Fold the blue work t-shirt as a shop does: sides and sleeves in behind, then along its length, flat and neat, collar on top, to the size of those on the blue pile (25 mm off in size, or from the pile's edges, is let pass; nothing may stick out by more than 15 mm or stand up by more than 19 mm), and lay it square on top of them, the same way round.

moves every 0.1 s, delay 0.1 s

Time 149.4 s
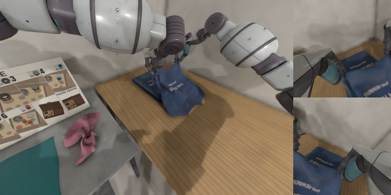C544 R552566413482598496436492577000t522544653i532561655m506558653e633554306 L510567378512597521566508426000t521456653i530437655m506441654e415495311 E492544

R491514512500500498500 L489513511
R490514511500500498500 L489514511499500501500
R490514511500500498500 L490514511498501501500
R491513511501499498500 L491513511498501500500e497507501
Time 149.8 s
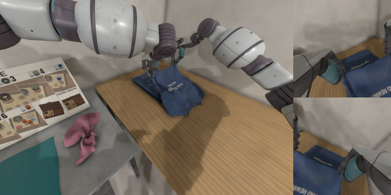C544 R548572419485599496436493577000t522544653i532561655m506558653e628556310 L505573382511598519566507425000t521456653i530437655m506441654e412499311 E492544

R491513511501499498500 L490513511498500500500e496505500
R491513511501500497500 L490513511498500501500
R490513512500500497500e487499509 L490513511498500501500
R490514511500500497500e488499508 L490514511498500501500
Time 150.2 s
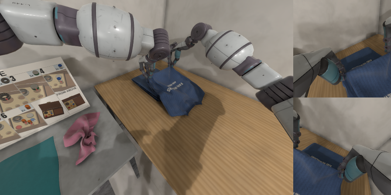C544 R544578424488599497435495576000t522544653i532561655m506558653e623557313 L501579387510598515566505425000t521456653i530437655m506441654e411502312 E492544

R491513511501500497500e488501508 L490514511498500500500
R490514511501500497500e487502508 L491513511497501500500
R491512510501500497500 L491512510497500501500
R492511509501500497500 L492511509498500501500
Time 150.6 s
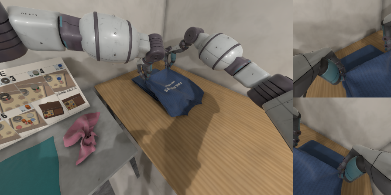C544 R540584429493600497435498576000t522544653i532561655m506558653e617557317 L497585392510599511565502424000t521456653i530437655m506441654e410506313 E492544

R494510508 L493510508498500501500
R494508506501500498500 L494508507
R496506504 L496506504499500500500
R498504503 L497504503
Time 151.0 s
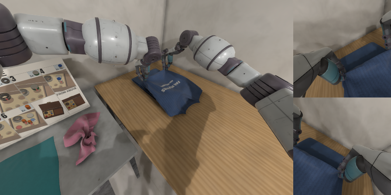C544 R537589432496600497435500576000t522544653i532561655m506558653e613558320 L494590395508599508565500424000t521456653i530437655m506441654e410509313 E492544

R499502502
hold
R499500500 L500500500
hold
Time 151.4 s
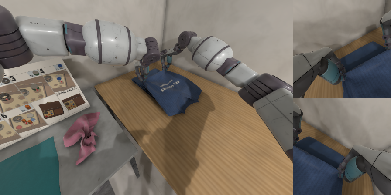C544 R536590433497600498435500576000t522544653i532561655m506558653e612559320 L493591396508599507565500424000t521456653i530437655m506441654e410510313 E492544

hold
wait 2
R499500501
hold
hold
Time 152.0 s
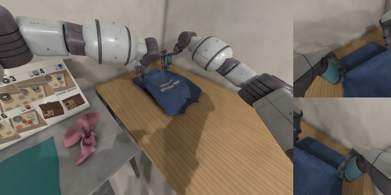C544 R536590433497600498435500576000t522544653i532561655m506558653e611559320 L493591396508599507565500424000t521456653i530437655m506441654e410510313 E492544

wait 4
R499503501500500499500 L499503502499500501500
R497506503501500498500 L497506504498500502500
R496508504502500498500 L497508504498500502500
R496508504502500498500 L497507505499500502500
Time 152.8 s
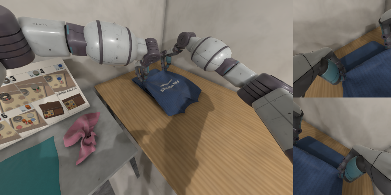C544 R535591434498600498435500576000t522544653i532561655m506558653e610559321 L492592397507600506565500424000t521456653i530437655m506441654e411511314 E492544

R496507503501500498500 L497506504499500502500
R497506503501500498500 L498506504499500502500e504499501
R499504502
R500502501501500500500 L499501501
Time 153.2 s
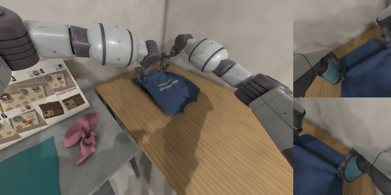C544 R534594435501600500435500576000t522544653i532561655m506558653e609560322 L491595398504600504565500424000t521456653i530437655m506441654e413512315 E492544

hold
hold
hold
hold
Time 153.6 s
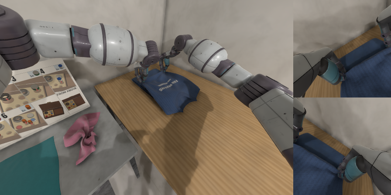C544 R534594436501600501435500576000t522544653i532561655m506558653e609560321 L491595399504600504565500424000t521456653i530437655m506441654e413511315 E492544

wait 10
Rt502523491i497489495m500500498 Lt503477491i499513494m500501497
Rt500502498i499508501m499517502 Lt501498497i500489501m500484501
Rt500485500i499523502m499530502 Lt500515500i500479501m500468504
Rt501481500i499526501m500526501 Lt501521501i500475500m501475502
Rt500479501i499526498 Lt500522501i500480498m501485499
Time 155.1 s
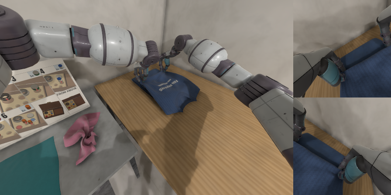C544 R534594436501600501435500576016t521539653i531572657m505578655e609560321 L491595399504600504565500424018t521460652i530423656m505420656e413511315 E492544

Rt500490500i499514497m500508499 Lt500510500i500490499m500494498
Rt500497500i500506499 Lt500503500
Ri500501500m500503500
Rt500501500 Li500501500
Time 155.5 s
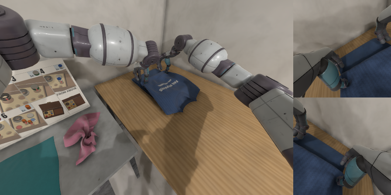C544 R534594436501600501435500576046t522525653i530591654m506591654e609560321 L491595399504600504565500424046t521475653i530409655m506410655e413511315 E492544

Ri500499500
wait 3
R500499500 L500499500
R500496500 L501496500
R500491500 L501491500
R500486500 L500486500
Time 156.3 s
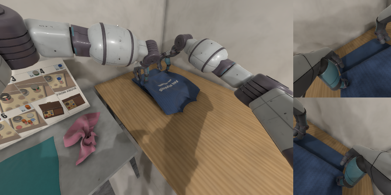C544 R534593436501600501435500576044t522526653i530590654m506591654e609560321 L491594398504600504565500424045t521475653i530409655m506409655e413511315 E492544

R500482499 L500482499
R501481499 L500480499
R501480500 L501481499e500488497
R501483500e500490502 L501484500e501488496
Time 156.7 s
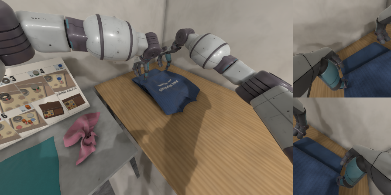C544 R534585435501600501435500576044t522526653i530590654m506591654e609557322 L491586398504600504565500424045t521475653i530409655m506409655e412508314 E492544

R500487500e501490501 L501487500
R502491498500502500500 L500491498
R504494495500503500500 L500494497500501500500
R507494492500505500500 L501493495500502501500
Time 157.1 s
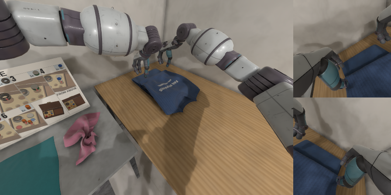C544 R535580435501600501436500577044t522526653i530590654m506591654e610553322 L491581398504600504565500424045t521475653i530409655m506409655e412504313 E492544

R509492490500506500500 L502491493500503501500
R512490487500508501500 L502489491501503501500
R514489485500510501500 L502488489501503501500
R516489482500512500500 L502486487500504501500
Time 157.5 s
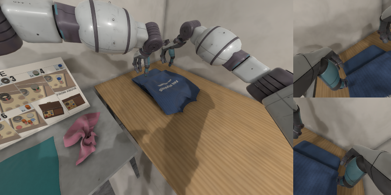C544 R539577430501600502445499583044t522526653i530590654m506591654e616553319 L492577394503600505562502421045t521475653i530409655m506409655e411502312 E492544

R518489480500513500500 L501485486500505502500
R520490479500513501500 L501484485501505502500e494486493
R520491479500513501500 L502484484501505502500e494484492
R520493479499514501500 L501484484500504502500
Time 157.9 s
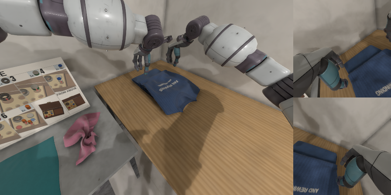C544 R547572421500600502462498593044t522526653i530590654m506591654e626552312 L493570388500600506556505417045t521475653i530409655m506409655e408497309 E492544

R519496479499514500500 L500485484500504502500
R519499480500514500500 L500486484500505501500
R519501479500514500500e518497484 L500486484500505501500
R520503478499514500500e519494483 L500486484500505502500
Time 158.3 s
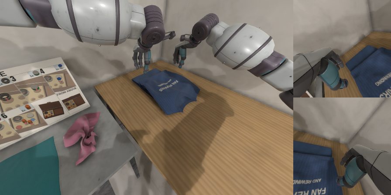C544 R556571412499600502483497599044t522526653i530590654m506591654e635551305 L493564381499600507550506413045t521475653i530409655m506409655e405492306 E492544

R520504478499514500500e517496484 L500486483501505502500
R521506478499514500500 L499486483501505502500
R520507478499513500500 L498487483501505501500
R520508478500514499500 L498488483501504501500e490489490
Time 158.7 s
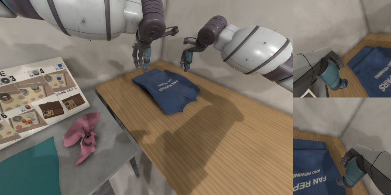C544 R565573402499600502505498600044t522526653i530590654m506591654e643550298 L492557374496600509543509410045t521475653i530409655m506409655e401488302 E492544

R519510478499514499500 L498488483501504501500e492488490
R520510479499514500500 L497487483501505501500
R520511480499514500500 L496488482501505500500e486501492
R518513480499514499500 L497488482501505500500e483510495
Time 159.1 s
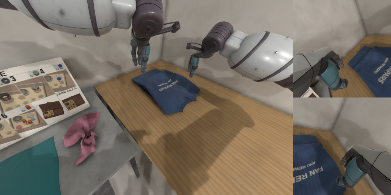C544 R573577393500600502526498597044t522526653i530590654m506591654e649550290 L491552366496599511536512408045t521475653i530409655m506409655e396484298 E492544

R517514481500514499500 L495490482501505501500e484509495
R516515483500513499500 L495490482501505501500e487501492
R516516483499513500500 L495489481502505501500e487496489
R514519485499511500500 L496490482502504500500e488496489
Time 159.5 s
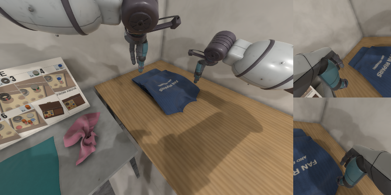C544 R581583385501600502545498589044t522526653i530590654m506591654e653550284 L489547358496599514529515405045t521475653i530409655m506409655e389486295 E492544

R512521488499509499500 L496491484501504500500e488503493
R509521490499508499500 L496494487500504501500e489509497
R507519493500507500500 L496496490500503501500e491511499
R505516494500505500500 L497496492500502500500e493507498
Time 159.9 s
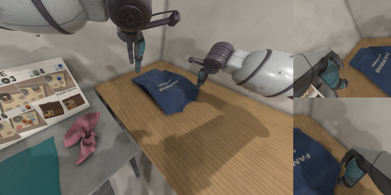C544 R586592379501600501557498582044t522526653i530590654m506591654e656551280 L487544352496599517523517404045t521475653i530409655m506409655e384487291 E492544

R504511496500503500500 L498497493500501500500
R503506497
hold
R500500500 L500500500500500500500
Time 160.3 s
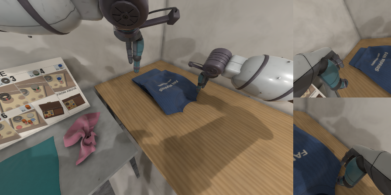C544 R587596378501600502560498580044t522526653i530590654m506591654e656552278 L487543349496598517522517404045t521475653i530409655m506409655e381489291 E492544

hold
hold
hold
R500500500500501500500
R500499500
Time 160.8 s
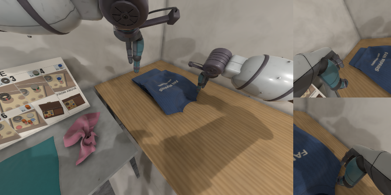C544 R587596378501600502560498580044t522526653i530590654m506591654e656552278 L487543349496598517522517404045t521475653i530409655m506409655e381489290 E492544

hold
hold
hold
R499501500t500502500i500498500m500498500
R497501501500502500500t500505500m500499500
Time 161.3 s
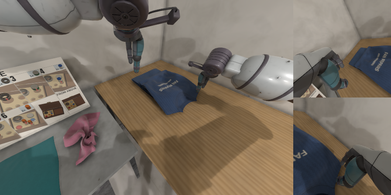C544 R587596378501600502561498579044t522526653i530590654m506591654e656552278 L487543349496598517522517404045t521475653i530409655m506409655e381489290 E492544

R495503503500503500500t500501500i500499500
R494504504500504500500t500503500i500498500m500499500
R494506503500505499500t500499500i500500501
R495507503500505499500
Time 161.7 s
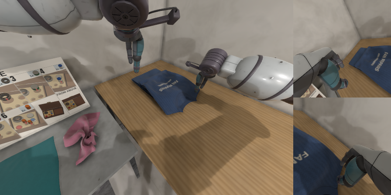C544 R585597379501600502565498576040t522529653i530588654m506589654e654554281 L487543349496598517522517404045t521475653i530409655m506409655e381489290 E492544

R496508502500505500500i500501500
R497509501500504500500
R499510500500503499500
R499511500500503500500
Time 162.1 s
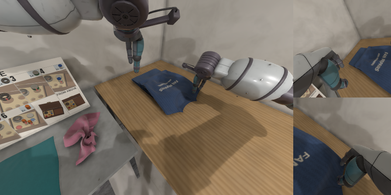C544 R584601380502600501570498572040t522528653i530589655m506589654e652557284 L487543349496598517522517404045t521475653i530409655m506409655e381489290 E492544

R499513500
R500515500
R500513500
R500509500e500499500
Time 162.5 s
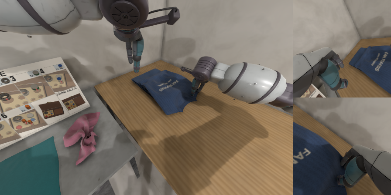C544 R584606380501600501571498570040t522528653i530589655m506589654e651559285 L487543349496598517522517404045t521475653i530409655m506409655e381489290 E492544

R500505500
Rt500499500
hold
Ri500499500
Rt500500501i500498500m500499500
R500504500500500499500t500503500i500495500m500496500
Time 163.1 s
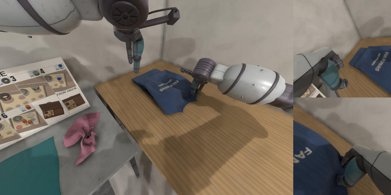C544 R584607380501600502571498570040t522528653i530589654m506589654e651559285 L487543349496598517522517404045t521475653i530409655m506409655e381489291 E492544

R500504500501500498500t500504500
Rt500505500i500495500m500496500
Ri500495500m500496500
Rt500504500i500495500m500496500
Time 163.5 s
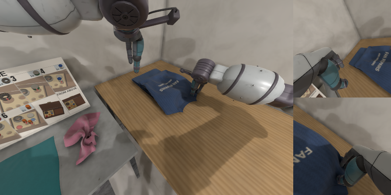C544 R584607380502600502571497570033t521530653i530584655m506584654e651559285 L487543349496598517522517404045t521475653i530409655m506409655e382489291 E492544

Rt500505500i500495500m500496500
Rt500505500i500495500m500496500
Rt500505500i500495500m500496501
Rt500506500i500494500m500496501
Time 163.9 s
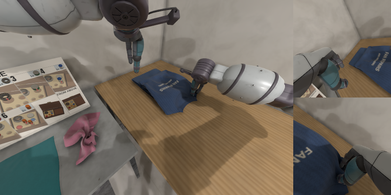C544 R583607380502600502571497570026t521533654i530578655m506579654e651559285 L487543349496598517522517404045t521475653i530409655m506409655e382489291 E492544

Rt500506500i500494500m500495500
Rt500503500i500494500m500494500
Rt500501499i500493499m500494499
Ri500493500m500495500
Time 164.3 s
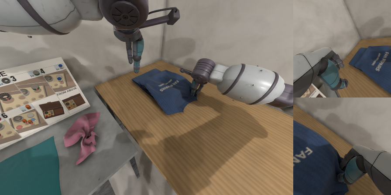C544 R583607380502600502571497570017t521535654i530572655m506573655e651559285 L487543349496598517522517404045t521475653i530409655m506409655e382489291 E492544

Ri500493500m500495500
Ri500493500m500495500
Ri500492498m500495500
Rm500495500
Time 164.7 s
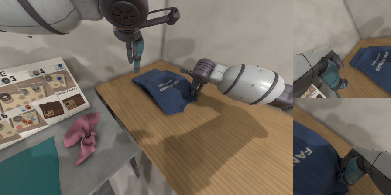C544 R584607380502600502571497570012t521534653i530566656m506567655e651559285 L487543349496598517522517404045t521475653i530409655m506409655e382489291 E492544

Rm500495500
Rt501506499i500496499m500499499
Rt502518496i499489496m500496497
Rt503528491i499482492m501493495
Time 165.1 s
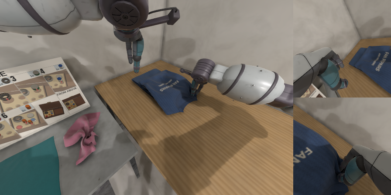C544 R584607380502600502571497570006t521535653i530562655m506563654e651559285 L487543349496598517522517404045t521475653i530409655m506409655e382489291 E492544

Rt503529490i499480491m501492496
hold
Rt504527491m500493497
Rt504528491m500492497
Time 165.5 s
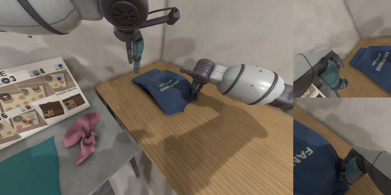C544 R584608380503600502571496570000t521540652i528560654m507561653e651559285 L487543349496598517522517404045t521475653i530409655m506409655e382489291 E492544

Rt504529490
Rm500491496
Rt504529490
R501500500t504530490
R501496500
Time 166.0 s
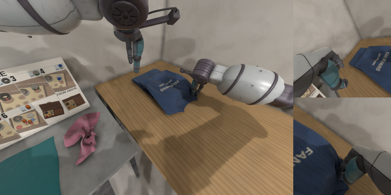C544 R584607380503600502571497570000t521540653i528561654m505559654e651559285 L487543349496598517522517404045t521475653i530409655m506409655e382489290 E492544

R500490500t504530489
R500484500t504530489
R500481500500499500500
R500480500500498500500
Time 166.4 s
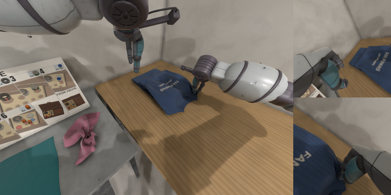C544 R584602380503600502571496570000t521541653i528561654m504560654e651558285 L487543349496598517522517404045t521475653i530409655m506409655e381489290 E492544

R499479500500498500500
R499480501500498500500
R500481501500498500500
R500481501500498499500e502490501
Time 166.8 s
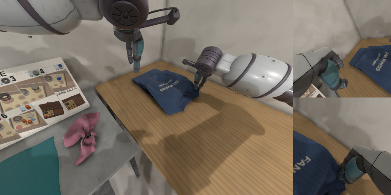C544 R583594380503600503569496572000t521541653i528561654m504560654e651556285 L487543349496598517522517404045t521475653i530409655m506409655e381489290 E492544

R500481501501498499500e501491501
R499481501501498500500e500495501
R499482501500497500500e500496501
R499483501500497500500e501493501
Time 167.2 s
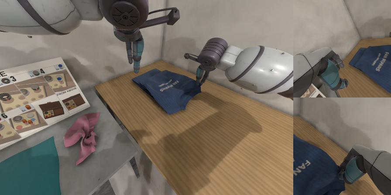C544 R583585380503600504566495575000t521541653i528561654m504560654e651553286 L487543349496598517522517404045t521475653i530409655m506409655e381489290 E492544

R499485501500498500500
R500486501500498500500
R500489501
R500493500
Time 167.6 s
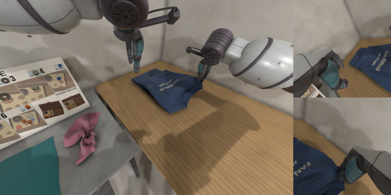C544 R583579381503600504564495577000t521541653i528561654m504560654e652550286 L487542349496598517522517404045t521475653i530409655m506409655e381488290 E492544

hold
hold
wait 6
R498496502501499500500
R497492504501498499500
